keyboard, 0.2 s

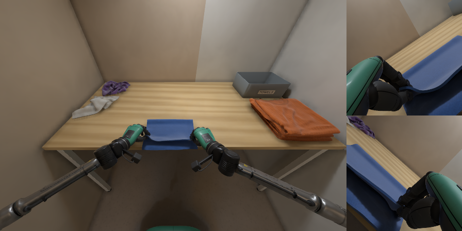R 99 466 354, -18 84 51, -29 -54 79, 0, tips 16 43 123, 22 51 126, 5 47 125, -13 47 122, -28 49 109. L -135 465 373, 29 83 48, -22 55 -81, 0, tips 17 -42 125, 23 -54 127, 6 -50 126, -13 -47 122, -28 -49 110. Base. Head 0 34. Camera 507, 0 66 75, 100 0 0

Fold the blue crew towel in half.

R> f2 s2 L> f1 s2
